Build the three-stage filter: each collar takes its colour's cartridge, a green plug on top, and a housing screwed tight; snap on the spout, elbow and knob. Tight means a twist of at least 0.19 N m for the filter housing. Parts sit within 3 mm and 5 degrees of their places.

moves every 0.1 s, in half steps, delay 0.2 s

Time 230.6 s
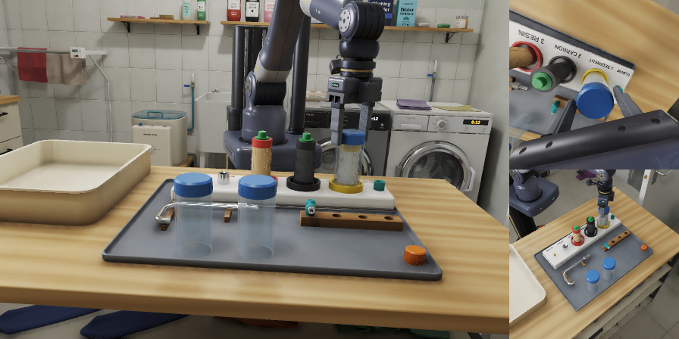C516 R550545461499600501581500558069e527457537

R494432497500498500500
R474436475497488500500
R454464450496476501503
R446490438492456503500
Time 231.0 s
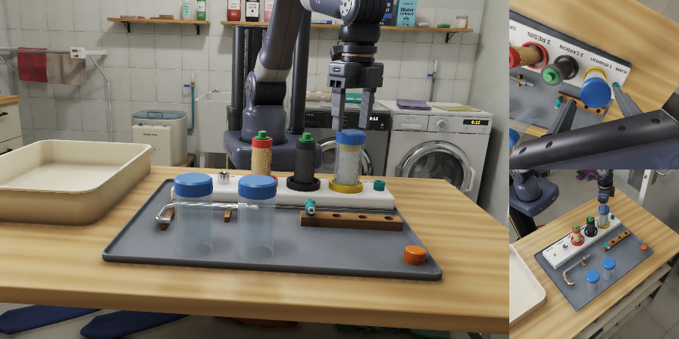C516 R548535459499600500579501561069e525456538

R446504438487436507500
R447510440486426511500
R448512438486424511500
R448510438487426513500
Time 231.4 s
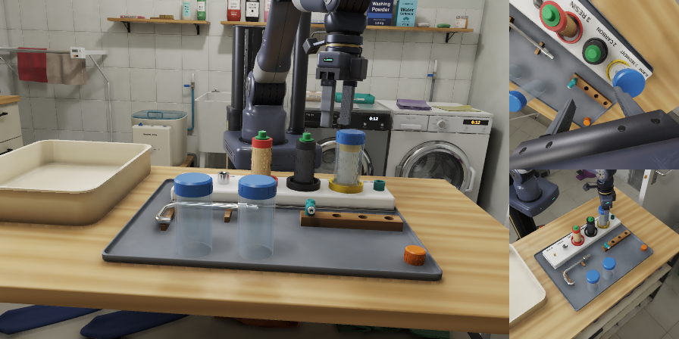C516 R538535447497600493552508585072e523459533

R447510440489424517500
R449508441489426520500
R447508440487426521503
R447508440489426523500
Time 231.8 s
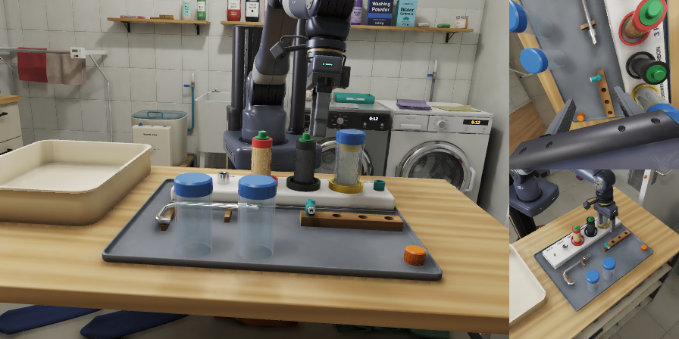C516 R527538433493598482497518598072e520464527

R448508438490428524500
R448510438492428528500
R449508441493428530500
R449508441493430530500
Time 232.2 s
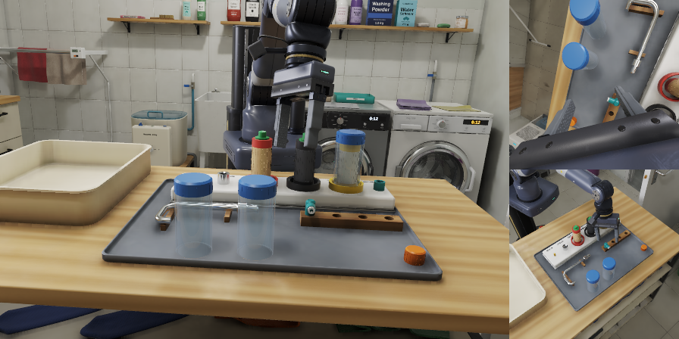C516 R515540417489594469437518576075e515472519

R449508441492432531500
R456506448493448527500
R463504458497464520500
R479502476499482510500
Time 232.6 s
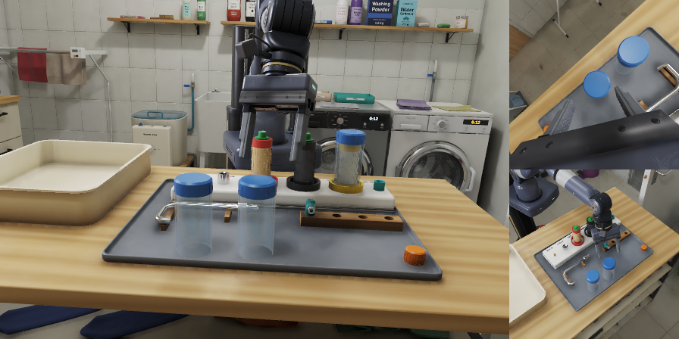C516 R505542404487590459407503537075e511480513

R491500494
hold
R500498503
hold
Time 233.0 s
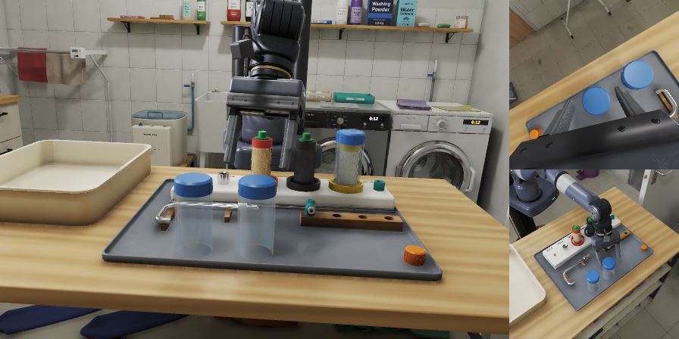C516 R502543401486589457404499529075e510483511

hold
R501498501
hold
R501500501
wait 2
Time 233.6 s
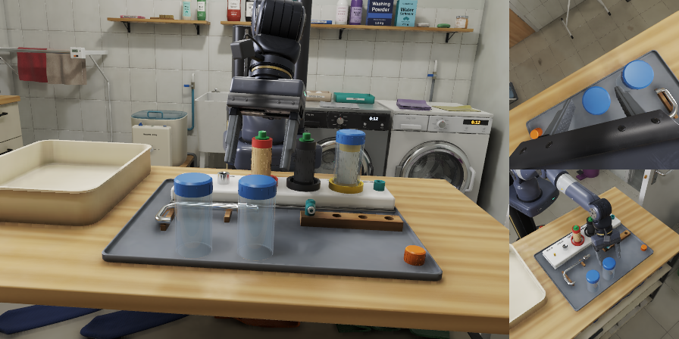C516 R502543401486589457404499530075e510483511

hold
R500520503
R500542503
R500550503
R500542503499498501500
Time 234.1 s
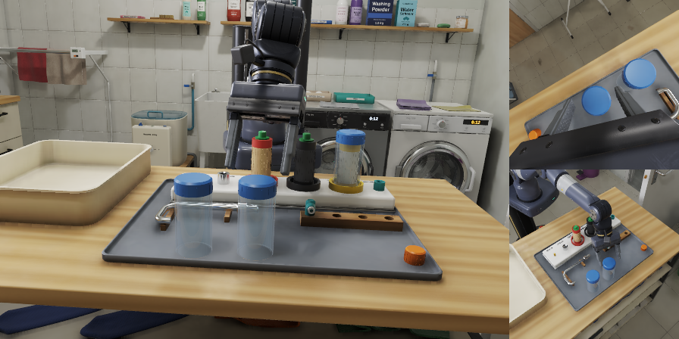C516 R502548401486589457404499530075e510484510

R500526503
hold
hold
R499498501500500500460
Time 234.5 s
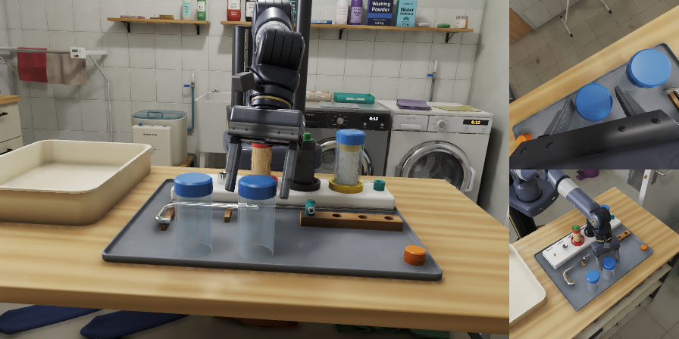C516 R502554401486589457404499529075e510485510

R499498501500500500460
R499498501500500500460
R499498501500500500460
R500498503500500500460
R500498503500500500490
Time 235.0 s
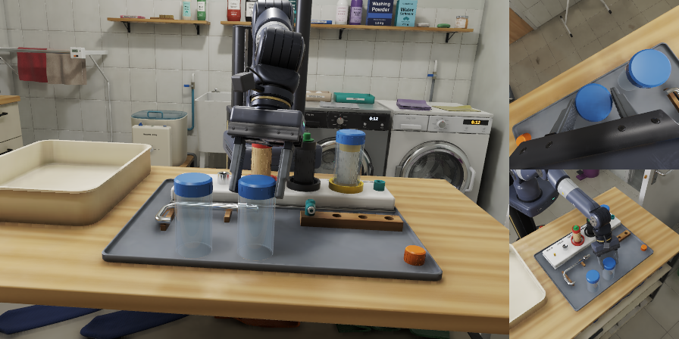C516 R502554401486589457404499529057e510485510

R500498503500500500490
R499498501500500500490
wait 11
R501464507
R504430516500498500500
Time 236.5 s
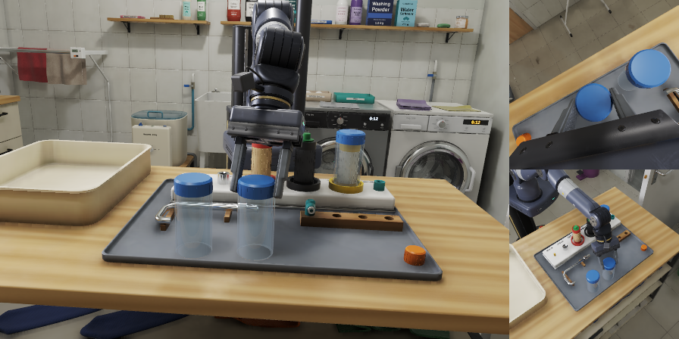C516 R502554401486589457404499529057e510485510

R514412534503482500500
R523418554508464500500
R530426569508454500500
R536438577508448500500
